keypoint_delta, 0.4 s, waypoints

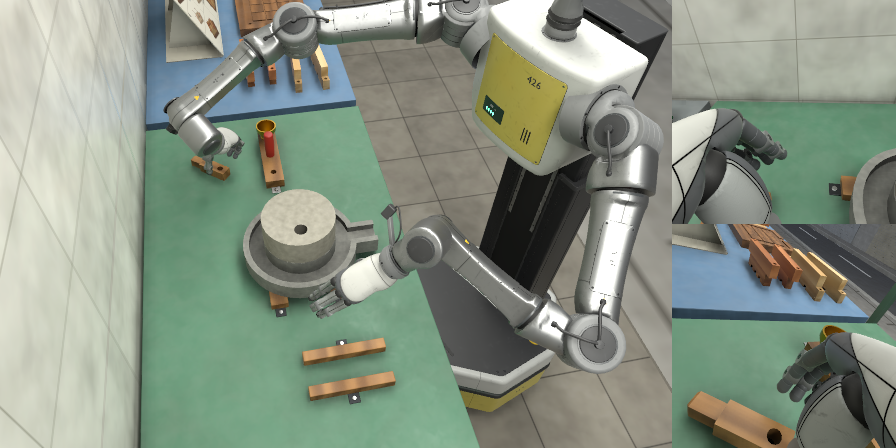R -308 1085 1146, -22 97 12, 48 0 88, 67, tips 12 9 134, 25 92 135, 7 93 135, -11 94 132. L 15 975 664, -28 88 39, 80 -1 60, 104, tips 9 10 133, 24 -108 136, 7 -113 136, -11 -113 131. Base. Camera 1143, 1 76 65, 100 -1 0

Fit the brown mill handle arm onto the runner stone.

R499509501502500505495500494t501504500i500495500m500495500r500496500 L500500500499499502500499500t500500500i500495499m500500500 B500500500
